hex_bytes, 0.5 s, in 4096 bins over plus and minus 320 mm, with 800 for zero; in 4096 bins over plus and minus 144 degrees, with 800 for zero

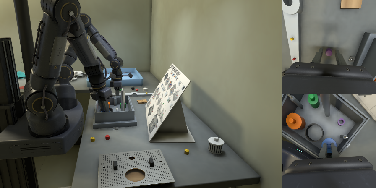R -171 379 943, 16 97 19, 77 0 -64, 13. L -148 427 1266, -1 100 0, 17 0 -99, 42. Base. Camera 451, 0 30 95, 100 -1 0

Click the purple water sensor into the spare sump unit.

7EA7FD852800800800FFE7FD8047FB7FF7FE7FFFFF800800800
